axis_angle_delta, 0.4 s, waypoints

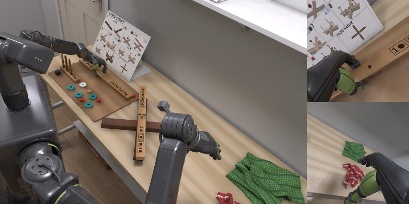R 459 -314 366, 0 0 -100, 100 0 0, 96, tips 15 -12 123, 21 106 124, 4 106 125, -13 107 122, -28 104 102. L 457 620 25, -1 1 -100, -96 -29 0, 32, tips 15 -23 124, 24 -70 125, 6 -70 125, -10 -40 59, -21 -40 54. Base. Camera 74 -659 1023, 39 63 -67, 89 -45 9

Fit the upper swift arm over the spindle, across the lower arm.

right position: 0.0 0.0 0.0
left position: 0.1 0.1 0.1; rotation: 0.34 -0.60 0.73 0.1; gripper: 1.7; thumb: 0.4 -3.7 -1.5; index: -0.2 1.9 -0.6; middle: 0.0 1.8 -0.7; ring: -0.1 -0.2 -0.3; little: 0.0 -0.2 -0.2
base: 0.0 0.0 0.0
